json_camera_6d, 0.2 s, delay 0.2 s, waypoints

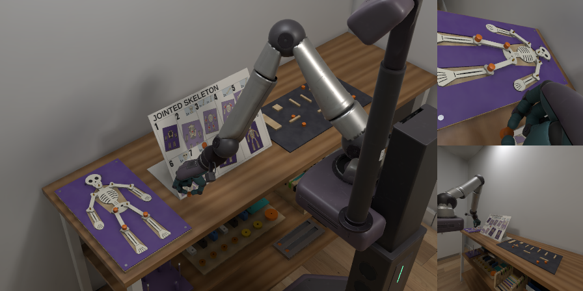R -92 152 1760, 1 75 66, -99 -10 13, 3, tips 18 33 107, 18 58 109, 6 44 67, -10 42 60, -22 40 54. Base. Camera 1364, 0 -75 -66
{"arm": {"position": [-0.092, 0.152, 1.760], "rotation": [-0.165, 0.651, -0.741, -0.986, -0.102, 0.129], "gripper": 0.003, "thumb": [0.018, 0.033, 0.107], "index": [0.018, 0.058, 0.109], "middle": [0.006, 0.044, 0.067], "ring": [-0.010, 0.042, 0.060], "little": [-0.022, 0.040, 0.054]}, "base": [0.000, 0.000, 0.000]}

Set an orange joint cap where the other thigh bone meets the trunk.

{"arm": {"position": [-0.164, 0.162, 1.748], "rotation": [-0.030, 0.659, -0.751, -1.000, -0.018, 0.024], "gripper": 0.001, "thumb": [0.018, 0.036, 0.105], "index": [0.019, 0.054, 0.107], "middle": [0.006, 0.044, 0.066], "ring": [-0.010, 0.042, 0.059], "little": [-0.021, 0.041, 0.053]}, "base": [0.000, 0.000, 0.000]}
